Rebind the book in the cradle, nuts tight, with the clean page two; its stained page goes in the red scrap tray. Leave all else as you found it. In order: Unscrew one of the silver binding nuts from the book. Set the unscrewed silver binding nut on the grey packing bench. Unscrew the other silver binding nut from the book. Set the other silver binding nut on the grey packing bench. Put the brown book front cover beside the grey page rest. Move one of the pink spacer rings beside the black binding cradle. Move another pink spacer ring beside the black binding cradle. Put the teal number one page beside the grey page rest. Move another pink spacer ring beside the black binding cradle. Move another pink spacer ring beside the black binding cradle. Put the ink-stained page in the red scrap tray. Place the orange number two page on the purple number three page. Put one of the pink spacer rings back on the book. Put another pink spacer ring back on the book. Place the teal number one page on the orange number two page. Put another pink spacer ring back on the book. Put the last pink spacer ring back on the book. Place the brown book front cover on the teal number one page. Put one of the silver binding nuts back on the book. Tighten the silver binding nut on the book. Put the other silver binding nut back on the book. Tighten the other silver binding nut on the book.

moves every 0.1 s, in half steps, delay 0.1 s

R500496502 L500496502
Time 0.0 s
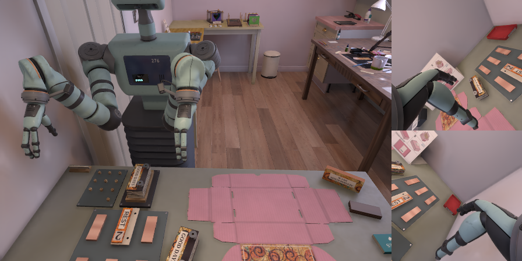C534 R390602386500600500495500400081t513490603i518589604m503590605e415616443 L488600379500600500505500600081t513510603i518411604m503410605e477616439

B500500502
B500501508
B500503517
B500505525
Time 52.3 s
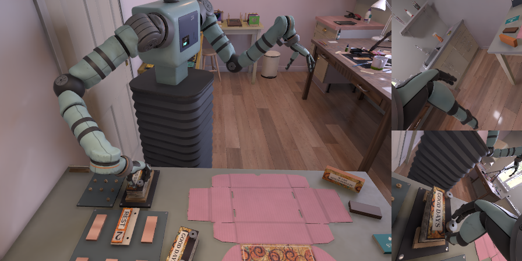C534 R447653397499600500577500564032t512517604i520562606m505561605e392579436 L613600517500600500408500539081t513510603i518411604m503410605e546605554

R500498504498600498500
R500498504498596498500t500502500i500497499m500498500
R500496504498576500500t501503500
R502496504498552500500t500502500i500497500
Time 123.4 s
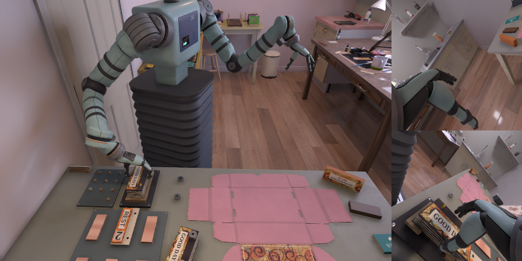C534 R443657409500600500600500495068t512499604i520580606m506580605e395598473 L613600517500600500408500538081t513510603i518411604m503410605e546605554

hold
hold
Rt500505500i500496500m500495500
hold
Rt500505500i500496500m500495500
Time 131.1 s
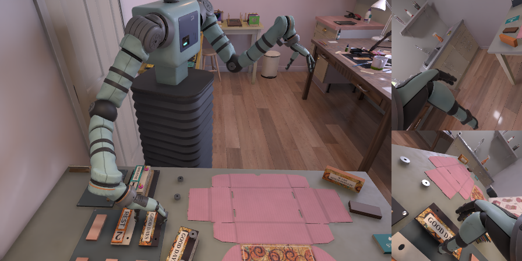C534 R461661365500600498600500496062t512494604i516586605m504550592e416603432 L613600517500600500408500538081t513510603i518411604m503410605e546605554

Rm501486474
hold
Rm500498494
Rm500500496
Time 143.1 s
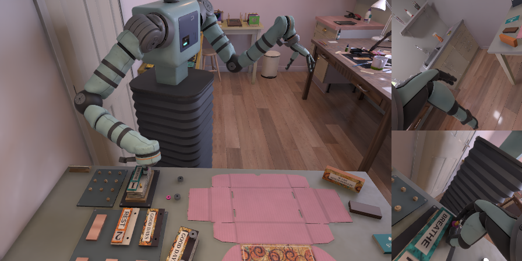C534 R448661420479598501505500600007t514525591i515552592m505537562e404595436 L613600517500600500408500538081t513510603i518411604m503410605e546605554

Rt500498499i500499499
Rt500500499i500497498m500500499
Rt500502498i500496497m500500497
hold
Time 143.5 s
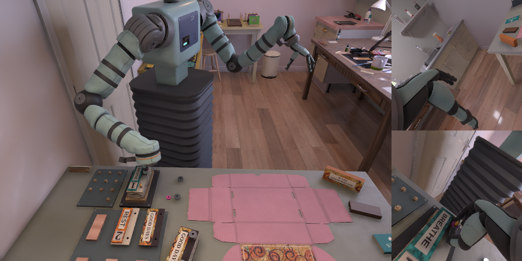C534 R448661420479598501505500600007t514524590i515550591m505537562e404595436 L613600517500600500408500538081t513510603i518411604m503410605e546605554

Rt501503499i501496499m500500497
R500492502m500500497
R500488502
R500486504m500500497
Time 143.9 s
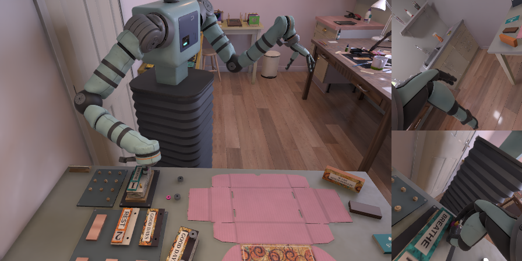C534 R448660420479598501505500600005t515525590i516549592m505537558e404595435 L613600517500600500408500538081t513510603i518411604m503410605e546605554

R500484502i500498499e496496500
R500482502t500501499
R500480502
R500480502m500500501
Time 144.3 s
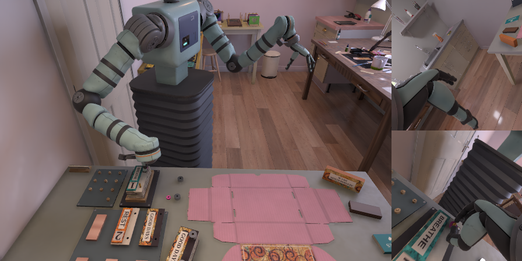C534 R448657420479598501505500600004t515526590i515549592m505537556e403593435 L613600517500600500408500538081t513510603i518411604m503410605e546605554

R498482502t499500500
hold
Rt499502500i500497499
hold
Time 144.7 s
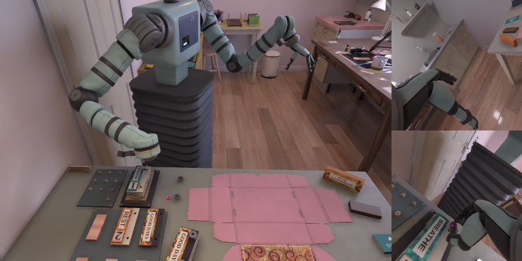C534 R448655420479598501505500600005t514525590i515549591m505537557e402592434 L613600517500600500408500539081t513510603i518411604m503410605e546605554

Rt500502499
R502494502t501503499
R510484502i501497499
R522476502
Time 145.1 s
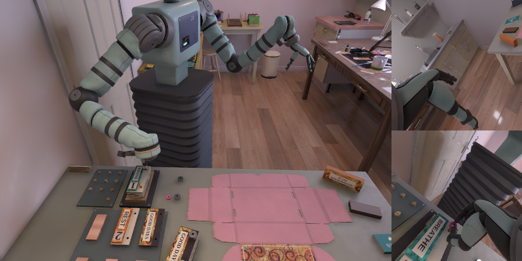C534 R449654420479598501505500600004t514526591i515548592m505537557e402591433 L613600517500600500408500538081t513510603i518411604m503410605e546605554

R552480501
R580492499e555518461
R592510500e571536467
R588530500e576546481
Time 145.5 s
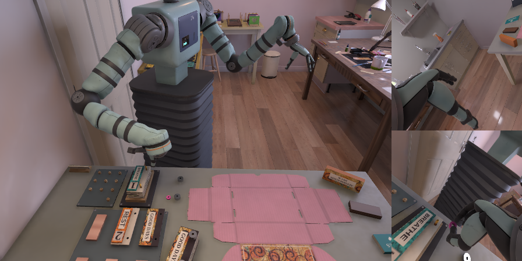C534 R462652420479598501505500600004t515525591i516548592m505537557e412594425 L613600517500600500408500538081t513510603i518411604m503410605e546605554

R556560501e564556509
R522582502t500504498i500496498e547558535
R504578504t500505498m500500499e533550541
R498560504i500495498
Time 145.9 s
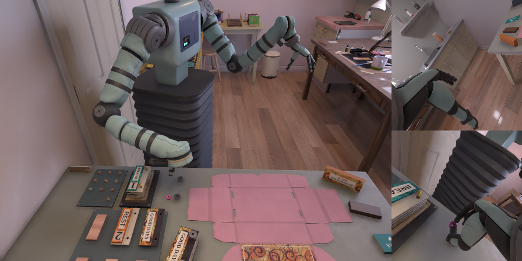C534 R472667419479598502505499600004t515525591i516548592m505537557e424605429 L613600517500600500408500539081t513510603i518411604m503410605e545605554

R496534504i501495498m500501498
R498512504t500504498i500496498
R500502502t500501499i500499499m500500501
Rt500499500i500501500
